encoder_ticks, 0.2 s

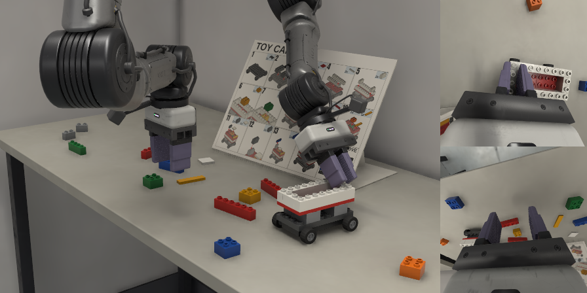R joints 4 28 -90 115 3 -87 40, 65 -59 119, 0 0 -100, -76 65 0, 52. L joints 33 23 -98 86 -10 -36 -113, 374 -7 90, 48 -47 -74, -70 -72 0, 14. Torso joints 588. Base. Camera 404 -1137 488, -21 93 -29, 97 22 0
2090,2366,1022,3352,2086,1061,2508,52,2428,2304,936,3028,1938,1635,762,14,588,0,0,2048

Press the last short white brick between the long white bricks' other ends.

2090,2366,1022,3352,2086,1061,2508,52,2428,2304,936,3027,1939,1636,762,0,589,0,0,2048
